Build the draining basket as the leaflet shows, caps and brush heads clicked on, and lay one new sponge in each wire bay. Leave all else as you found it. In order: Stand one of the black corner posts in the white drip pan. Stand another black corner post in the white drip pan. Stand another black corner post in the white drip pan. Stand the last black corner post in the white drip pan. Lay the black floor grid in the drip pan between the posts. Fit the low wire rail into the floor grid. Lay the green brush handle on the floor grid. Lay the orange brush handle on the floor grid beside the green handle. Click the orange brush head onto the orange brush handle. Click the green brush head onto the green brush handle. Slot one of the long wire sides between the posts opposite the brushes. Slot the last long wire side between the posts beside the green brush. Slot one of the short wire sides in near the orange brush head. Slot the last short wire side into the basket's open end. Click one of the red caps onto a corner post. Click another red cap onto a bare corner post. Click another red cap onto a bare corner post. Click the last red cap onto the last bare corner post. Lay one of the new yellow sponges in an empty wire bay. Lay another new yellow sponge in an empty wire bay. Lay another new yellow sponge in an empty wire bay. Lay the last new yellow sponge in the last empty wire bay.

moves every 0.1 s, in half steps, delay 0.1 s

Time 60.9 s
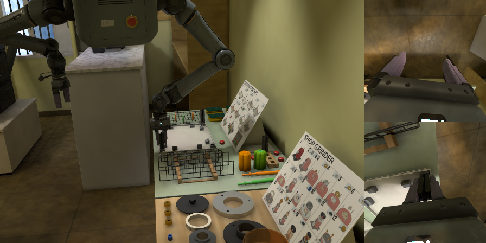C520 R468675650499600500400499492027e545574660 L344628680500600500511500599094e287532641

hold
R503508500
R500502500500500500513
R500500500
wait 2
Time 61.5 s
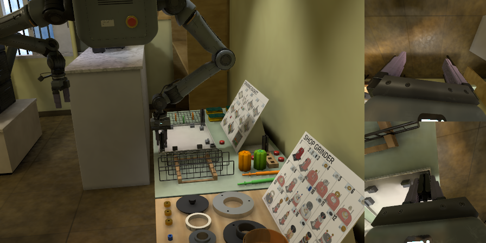C520 R468675650500600500400499492027e545574660 L343628680500600500511500599094e287532641

hold
hold
R500498500
R500482500e506494508
R500464500e513488510
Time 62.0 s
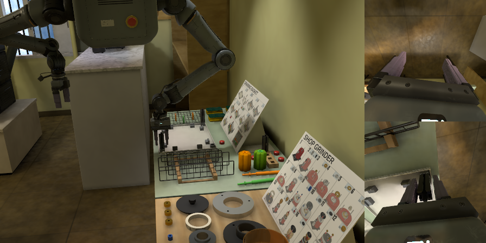C520 R468675650499600500400499492040e545574660 L343628680500600500511500599094e287532641

R501454502
R502450499500500500508
R500448500
R503448500
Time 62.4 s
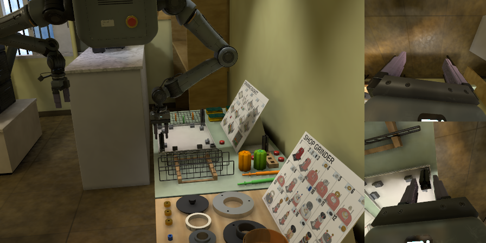C520 R468666650499600500400499492040e549571661 L343628680500600500511500599094e287532641

R513440497
R526436491503500500500
R539460488506500501500
R548488489
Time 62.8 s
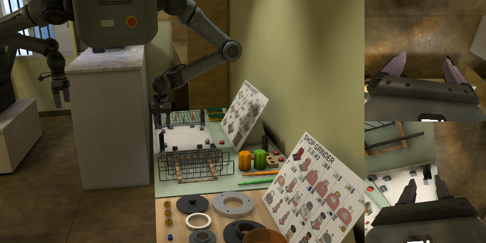C520 R471652649499600500400499492048e554565666 L343628680500600500511500599094e287532641

R551500486504500499500e503484532
R556502480504500499500e508488504
R573502479508500501500e527476473
R595502476510500500500e545454447
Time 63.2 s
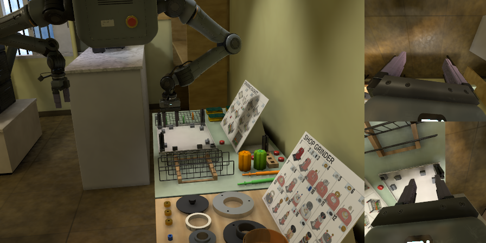C520 R482651646499600504400499492048e555560675 L343628680500600500511500599094e287532641

R608500471512500498500
R606500472511500501500
R604500472511500501500e537436469
R604500472511500501500
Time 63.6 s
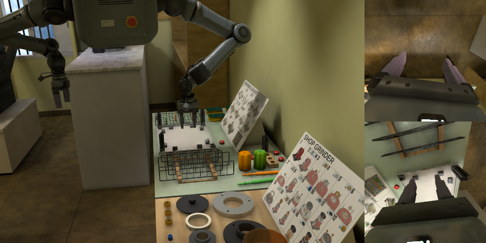C520 R504651640499599512400500492048e565548667 L343628680500600500511500599094e287532641

R604500469511500501500
R604500472510500500500
R604500472510500500500
R605500473511502501500
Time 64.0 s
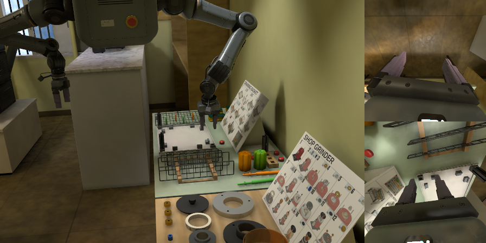C520 R527651634498598520400500491048e570537662 L343628680500600500511500599094e287532641

R605500476510502500500
R604498479510500500500
R605500483510500500500
R608500483510500500500e501500476
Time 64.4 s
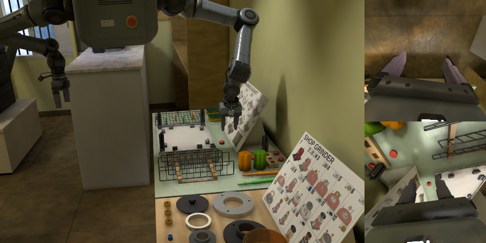C520 R551650629498596528400500492048e571534660 L343628680500600500511500599094e287532641

R607500485511500501500
R608498483510500500500
R606500488510500500500e493522459
R601500494510500500500e490524454
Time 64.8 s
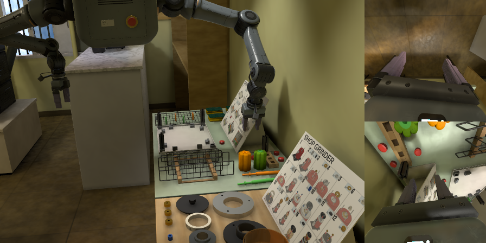C520 R575650625497593535400500492048e571536654 L344628680500600500511500599094e287532641

R570500522507500499500e498506481
R533502556e507486518
R512512555
R503522532
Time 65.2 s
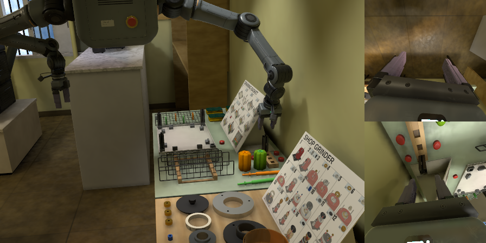C520 R590650630496591540400500492048e570538650 L343628680500600500511500599094e287532641

R499526508
R500526503
R498518501
hold
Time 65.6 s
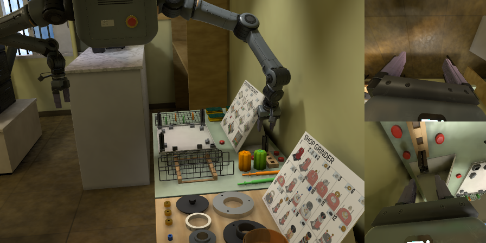C520 R591656634497592540400500492048e570539651 L343628680500600500511500599094e287532641

hold
hold
hold
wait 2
R501516502501502502500
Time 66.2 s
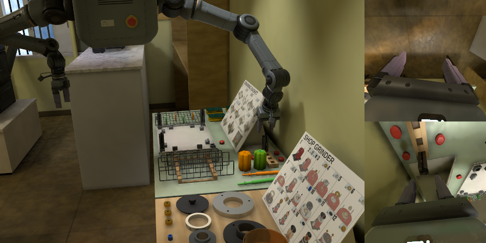C520 R591656634497592540400500492048e569540650 L343628680500600500511500599094e287532641

R501534502
R499546498
R500550500
R500552500
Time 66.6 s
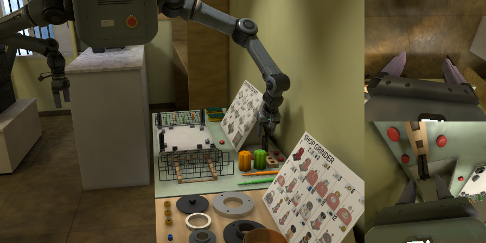C520 R591663634496591541400499493048e567545647 L343628680500600500511500599094e287532641

R500548497
R499538498
R500528500
R501514502
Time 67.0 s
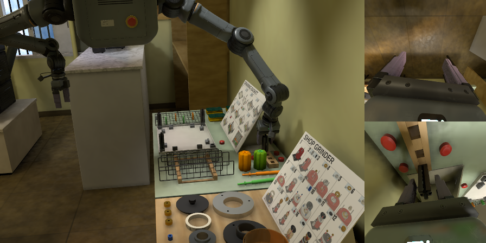C520 R591673634496591541400499493048e562554641 L343628680500600500511500599094e287532641

hold
hold
R500500500500500500460
R500500500500500500460
R500500500500500500460
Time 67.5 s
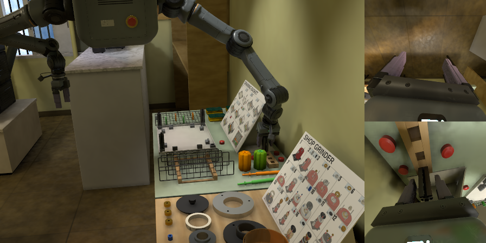C520 R591675634497591541400500493048e560555640 L343628680500600500511500599094e287532641

hold
R500500500500500500461
hold
hold
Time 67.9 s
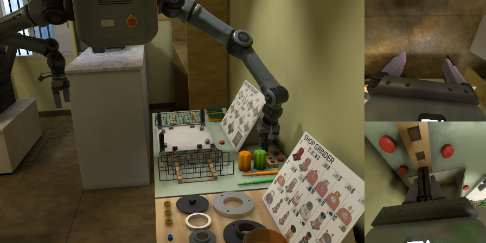C520 R591675634497591541400500493027e560555640 L343628680500600500511500599094e287532641

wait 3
R500482500
R502462499
R503450497
R502444490e523464525
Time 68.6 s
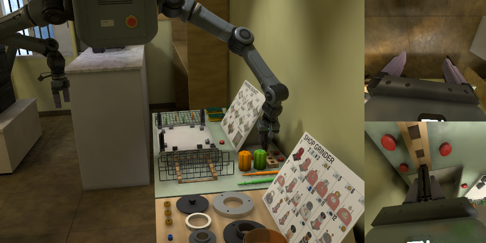C520 R591671634497591541400500493027e563551642 L343628680500600500511500599094e287532641

R501440479
R501436470
R496434464
R487436469
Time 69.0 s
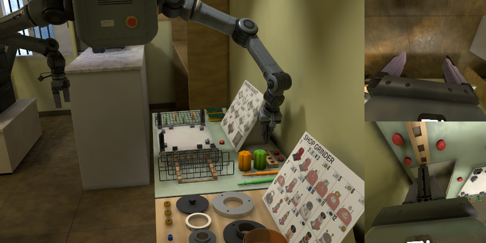C520 R591658630497591541400500493027e568543646 L343628680500600500511500599094e287532641

R464450485
R445466499
R432484512
R428494520
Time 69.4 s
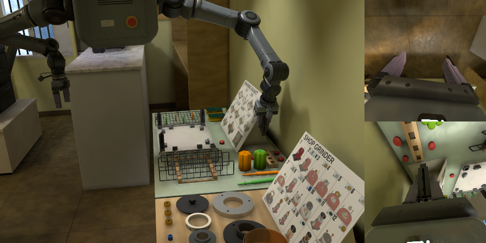C520 R584646626497591541400500493027e571535650 L344628680500600500511500599094e287532641

R424500524
R422502528
R417500540
R410500551500498500500
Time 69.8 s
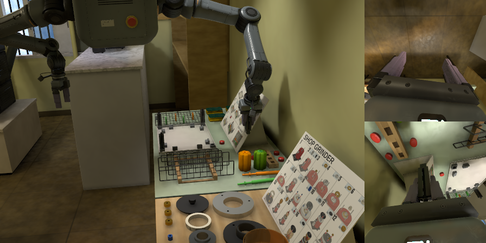C520 R567646631497591541400500493027e572532655 L343628680500600500511500599094e287532641

R412500563
R414500571
R418500573
R418504570
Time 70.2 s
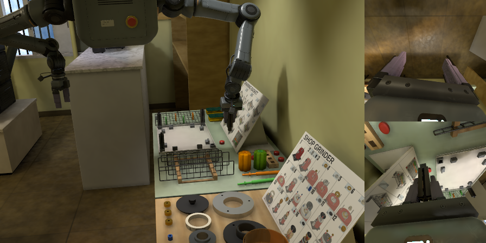C520 R548646644497591541400500492027e573528659 L343628680500600500511500599094e287532641

R429526561
R446552547
R469564525
R491564508
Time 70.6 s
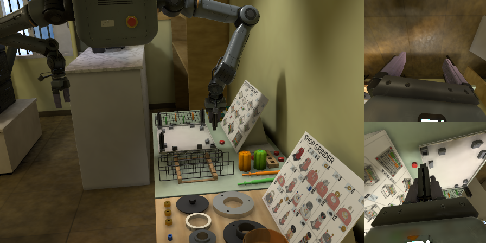C520 R532652658497591541400500492027e572532661 L343628680500600500511500599094e287532641

R500550500
R502534499
R502526499
R500522500
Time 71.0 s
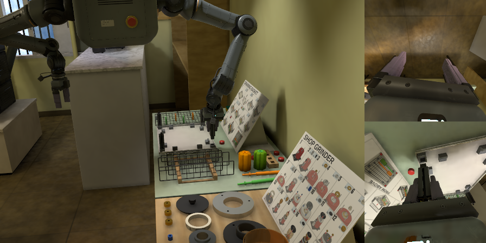C520 R531663659497591541400500492027e569541659 L343628680500600500511500599094e287532641

R500514500
hold
hold
hold
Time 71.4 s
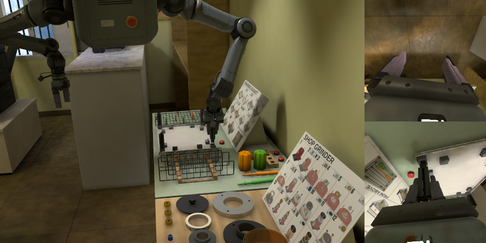C520 R531666659497591541400500492027e568543659 L343628680500600500511500599094e287532641

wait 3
R500508500499498498500
R501518502497498497500
R500518503
R500512500
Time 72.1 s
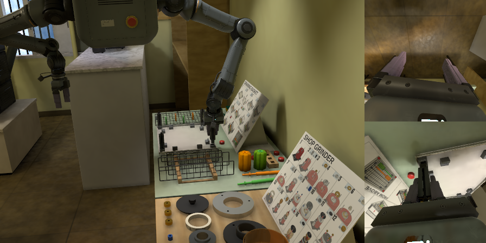C520 R531668659497592540400501491027e568544659 L343628680500600500511500599094e287532641

R499510498
R499510498
R500508500
hold
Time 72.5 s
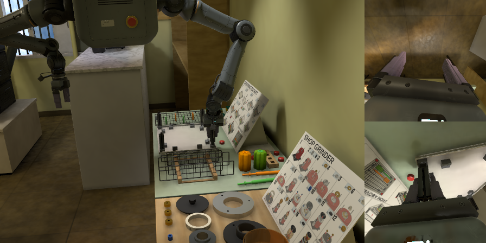C520 R531671659498592540400501491027e567546658 L343628680500600500511500599094e287532641

hold
R500508497
R500512497
R499514498
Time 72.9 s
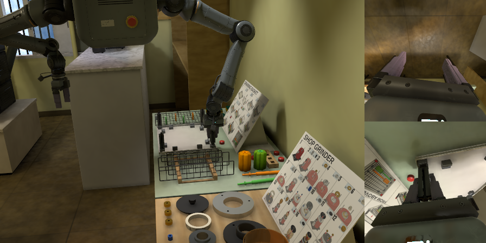C520 R531671659497592540400501491027e567546658 L344628680500600500511500599094e287532641

R499516498
R499518498
R497520497
R497520497
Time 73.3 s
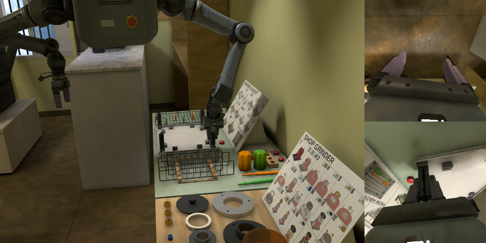C520 R531674659498592540400501491027e566549658 L344628680500600500511500599094e287532641

R496518498
R496514498
hold
hold
R499508498
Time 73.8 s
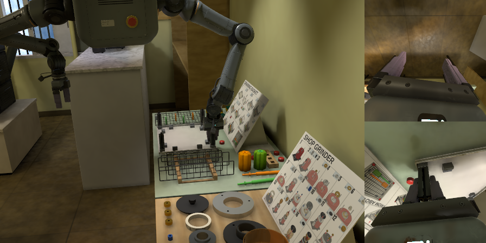C520 R531675659497591540400501491027e565549657 L344628680500600500511500599094e287532641

R500502500500500500513
R500500500
hold
hold
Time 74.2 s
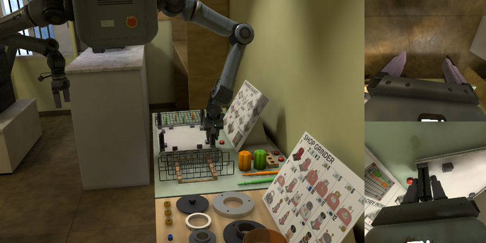C520 R531675659497591540400501491039e565549657 L343628680500600500511500599094e287532641

R501496502
R500482500
R500466500
R502456499
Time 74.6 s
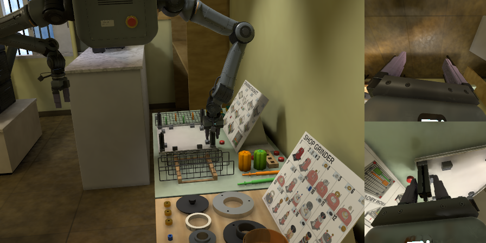C520 R531672659498591540400501491040e566548658 L343628680500600500511500599094e287532641

R500450500500500500490
R500448500
R500448503
R494446515500500500500
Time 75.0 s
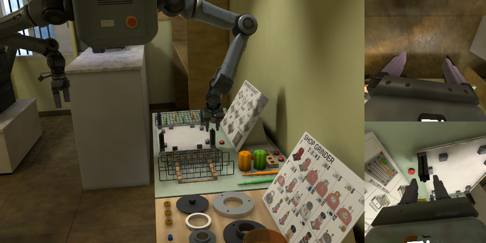C520 R531661659498592540400501491038e569540659 L343628680500600500511500599094e287532641

R485448533497500500500
R474468563493500501500
R463490587490500500500
R456500598490500500500
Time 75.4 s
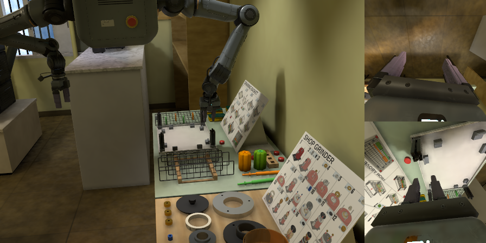C520 R527652669498593537400501491030e572530664 L344628680500600500511500599094e287532641

R455502597489500499500
R458502594489500499500
R460500596489500499500
R460500596489500499500
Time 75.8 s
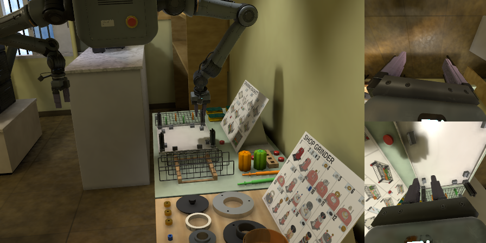C520 R517652691498596529400501492030e572527669 L343628680500600500511500599094e287532641

R461502594489498499500e482532541
R460502593487498500500e477542545
R460500596487500500500
R459502591487500500500
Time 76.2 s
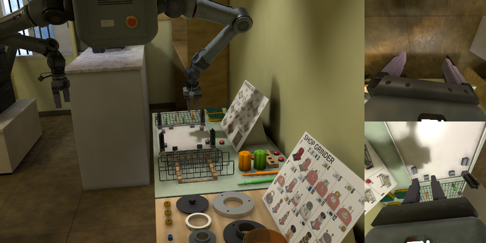C520 R508652713498598522400500491030e568534677 L343628680500600500511500599094e287532641

R458502594489500499500
R460500593489500499500
R460500593489500499500
R460502593489500499500
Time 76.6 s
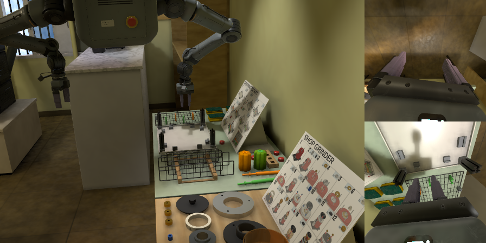C520 R499652734499599514400500491030e558546689 L343628680500600500511500599094e287532641

R458500594489500499500e426532574
R460500596490500498500
R460502596490500498500
R460516587489500499500
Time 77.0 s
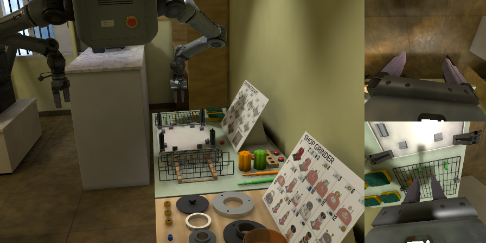C520 R489652756499600505400500492030e543554704 L343628680500600500511500599094e287532641

R467532576492500499500
R482548544
R497558513
R506554498
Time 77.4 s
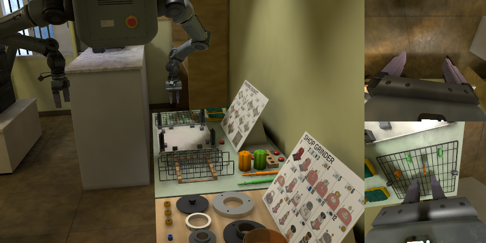C520 R483660769500600500400500491030e524558716 L343628680500600500511500599094e287532641

R504538499
R501528502
R500526500
R502518499
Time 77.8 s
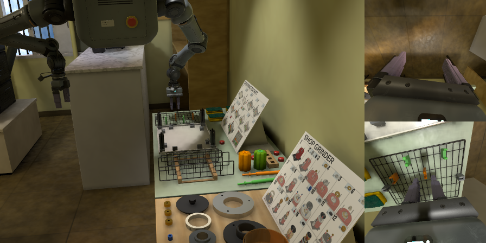C520 R483669769500600500400500491030e519561715 L343628680500600500511500599094e287532641

hold
hold
hold
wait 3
R500512500
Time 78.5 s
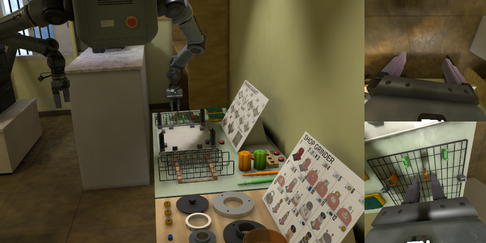C520 R484670769500600500400500491030e518562715 L343628680500600500511500599094e287532641

R500528500497502500500
R499538498
R498542501
R501542502
